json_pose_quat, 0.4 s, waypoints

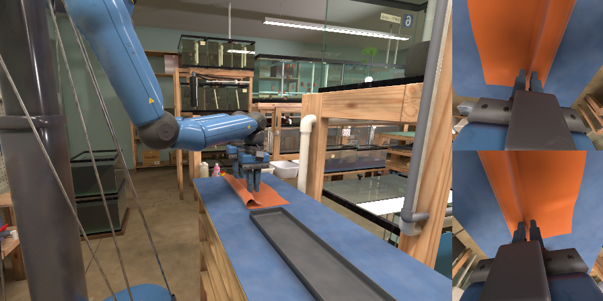R 504 -60 43, 0 0 -100, 100 -4 0, 13. L 508 101 43, 0 0 -100, -100 4 0, 13. Base. Camera 209 -726 314, 28 94 -19, 96 -28 0
{"right": {"position": [0.504, -0.060, 0.043], "rotation": [0.001, -0.720, -0.694, -0.001], "gripper": 0.013}, "left": {"position": [0.508, 0.101, 0.043], "rotation": [0.002, -0.694, 0.720, 0.001], "gripper": 0.013}, "base": [0.000, 0.000, 0.000]}

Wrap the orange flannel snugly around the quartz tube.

{"right": {"position": [0.534, -0.061, 0.045], "rotation": [-0.001, -0.719, -0.695, 0.001], "gripper": 0.047}, "left": {"position": [0.538, 0.100, 0.045], "rotation": [0.002, -0.695, 0.719, -0.001], "gripper": 0.047}}
